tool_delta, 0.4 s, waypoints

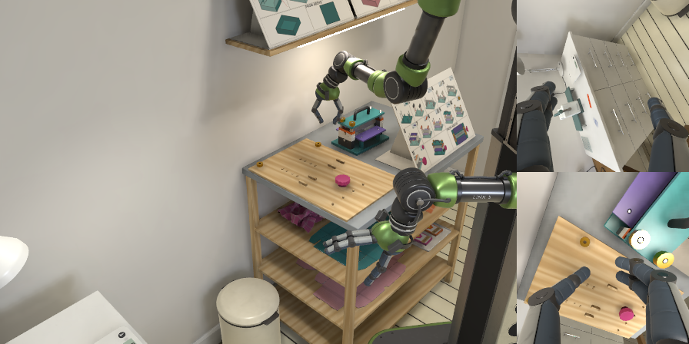R 225 855 1752, 4 100 -2, 98 -4 -17, 36, tips 0 -27 145, 12 26 146, -12 26 147. L 169 798 869, -76 65 -1, 65 76 1, 126, tips 0 75 145, 12 -74 147, -12 -74 147. Base. Camera 996, -3 52 85, 100 6 0

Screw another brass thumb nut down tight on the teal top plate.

R522458571504500525501t500500500i500500500m500501500 L500500500i500500500m500500500 B500500500
